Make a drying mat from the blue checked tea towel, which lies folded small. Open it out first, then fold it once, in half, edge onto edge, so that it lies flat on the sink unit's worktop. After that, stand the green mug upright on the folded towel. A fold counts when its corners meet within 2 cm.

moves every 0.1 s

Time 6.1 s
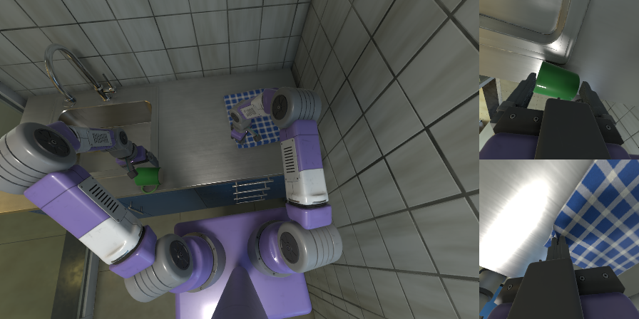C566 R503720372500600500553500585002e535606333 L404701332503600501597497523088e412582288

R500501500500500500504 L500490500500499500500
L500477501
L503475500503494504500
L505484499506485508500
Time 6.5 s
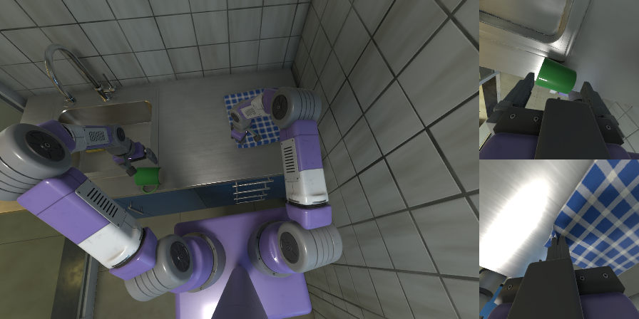C566 R503720372500600500553500585002e535606333 L405693332499600505595500531094e415577284

L507495499507480511500
L507502499508478512500
L507505499508477512500
L508505498508477511500
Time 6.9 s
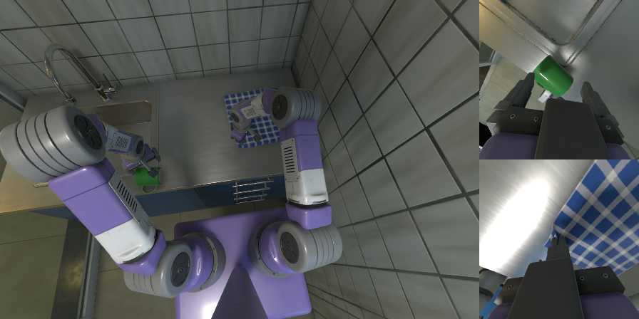C566 R503720372500600500553500585002e535606333 L408694331478597512579510561094e432571289

L507503498508478512500
L506502498509477513500
L506502498509477513500
L505502497509477512500
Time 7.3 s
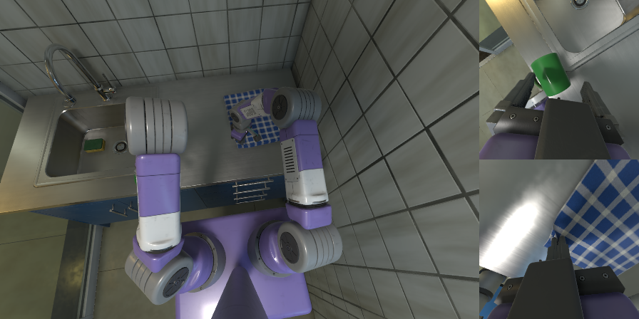C566 R503720372500600500553500585002e535606333 L411695330456589513551512585094e466577301

L505502497509478512500
L507503496508478512500
L508503495508477512500
L508504495508478512500
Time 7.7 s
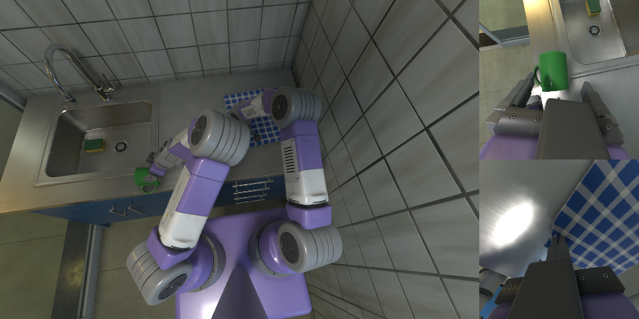C566 R503720372500600500553500585002e535606333 L414696328437578506517506598094e491591303

L507504496507481510500
L506503496505485508500
L504501498503491505500
hold
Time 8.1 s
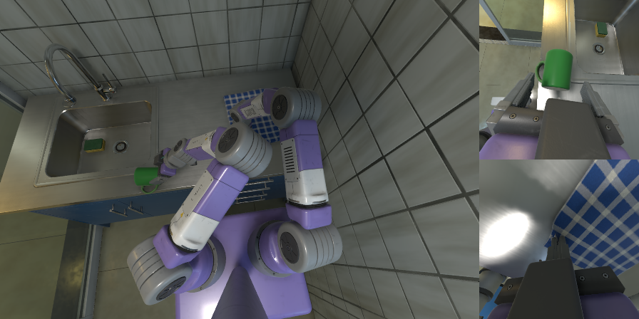C566 R503720372500600500553500585002e535606333 L416697327429571498498500600094e503602302

hold
R502488503 L496500499500500493500
R505475508 L492500499500499485500
R507467511 L489499499500499479500
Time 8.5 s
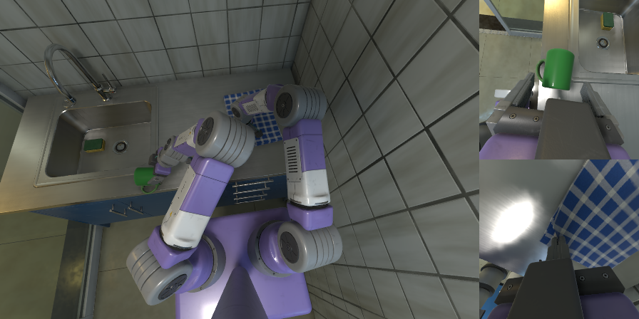C566 R504713374500600500553500585002e536603332 L414697326440580498497501600094e493594304

R510466513 L489499499501500476500
R517468517 L489498499501499475500
R523472521 L489498500501499475500
R529477524 L489498500501499475500
